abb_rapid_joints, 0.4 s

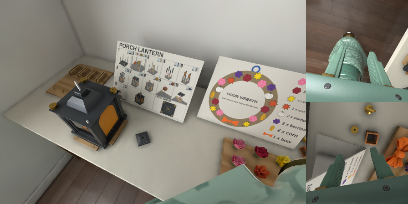R joints 111 121 -99 77 120 -110 -86, 129 -743 189, 0 1 -100, -98 21 0, 48. L joints 74 93 -72 139 119 -103 -52, 304 366 200, 0 -1 -100, 76 -65 0, 40. Torso joints 311. Base. Head -20 51. Camera 147 -27 581, 59 -22 -78, -35 -94 0
T_ROB_R: MoveAbsJ [110.6,120.7,-98.5,76.6,119.5,-110.5,-85.8], vmax, fine, tool0;
T_ROB_R: g_MoveTo 48.2;
T_ROB_L: MoveAbsJ [74.4,92.9,-72.0,139.0,118.6,-102.7,-52.0], vmax, fine, tool0;
T_ROB_L: g_MoveTo 40.2;
Set_torso [310.8];
Set_base [0.0,0.0,0.0];
Set_head [-20.5,51.0];

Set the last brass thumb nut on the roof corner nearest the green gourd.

T_ROB_R: MoveAbsJ [119.5,119.9,-113.8,70.6,111.6,-98.0,-94.5], vmax, fine, tool0;
T_ROB_L: MoveAbsJ [74.1,94.5,-72.3,139.5,118.1,-101.4,-52.4], vmax, fine, tool0;
Set_base [-0.1,-0.2,0.0];
Set_head [-20.4,51.0];
